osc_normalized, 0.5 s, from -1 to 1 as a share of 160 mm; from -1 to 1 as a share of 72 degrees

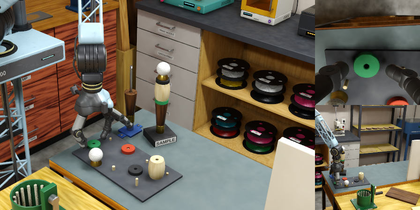R 577 -5 921, 0 0 -100, 11 99 0, 55, tips 0 -40 176, 30 125 157, 0 38 178, -30 124 157. Base. Camera 1508 -875 1760, -54 69 -49, 77 63 4

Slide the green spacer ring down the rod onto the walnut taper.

[-0.001, -0.002, -0.069, 0.000, 0.000, 0.000, 0.27, 0.000, 0.000, 0.000, 0.000, 0.000, 0.000, 0.000, 0.000, 0.000, 0.000, 0.000, 0.000, 0.000, 0.000, 0.000]
